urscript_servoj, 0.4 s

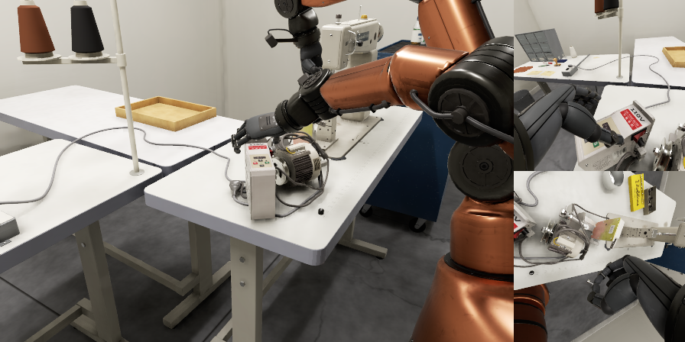R joints 61 10 0 77 -27 89 40, 154 -580 257, -21 63 -75, -33 -77 -55, 0, tips 15 30 90, 17 43 92, 5 38 54, -8 36 48. L joints -62 77 15 54 105 -33 -59, 326 -513 172, -8 -65 -76, -99 12 -1, 72, tips 13 3 105, 18 -82 106, 3 -82 105, -10 -82 102. Torso joints 9. Camera 524 257 471, -23 -88 -42, -97 25 1
servoj([1.0662, 0.1742, -0.0018, 1.3462, -0.4715, 1.5466, 0.7021]) # right
rq_move(255) # right
set_thumb([0.015, 0.030, 0.090]) # right
set_index([0.017, 0.043, 0.092]) # right
set_middle([0.005, 0.038, 0.054]) # right
set_ring([-0.008, 0.036, 0.048]) # right
servoj([-1.0821, 1.3411, 0.2686, 0.9459, 1.8405, -0.5842, -1.0247]) # left
rq_move(27) # left
set_thumb([0.013, 0.003, 0.105]) # left
set_index([0.018, -0.082, 0.106]) # left
set_middle([0.003, -0.082, 0.105]) # left
set_ring([-0.010, -0.082, 0.102]) # left
set_torso([0.009])

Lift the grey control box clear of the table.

set_thumb([0.015, 0.035, 0.088]) # right
set_index([0.017, 0.040, 0.090]) # right
servoj([-1.0974, 1.3905, 0.2467, 0.9368, 1.8031, -0.5503, -0.9726]) # left
rq_move(26) # left
set_thumb([0.013, 0.003, 0.104]) # left
set_index([0.018, -0.082, 0.105]) # left
